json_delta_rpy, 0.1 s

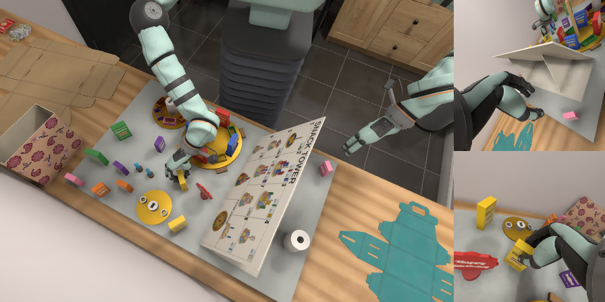R 596 -170 81, 23 13 -97, 50 -87 0, 14, tips 13 25 104, 20 52 105, 5 52 105. L 461 290 240, -1 0 -100, -71 71 0, 36, tips 13 -15 105, 21 -63 106, 5 -64 106. Base. Camera 831 -10 825, -43 -5 -90, -20 98 4

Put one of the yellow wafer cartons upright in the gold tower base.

{"right": {"position": {"x": 0.4, "y": 0.6, "z": 0.6}, "grip": 0.01}}
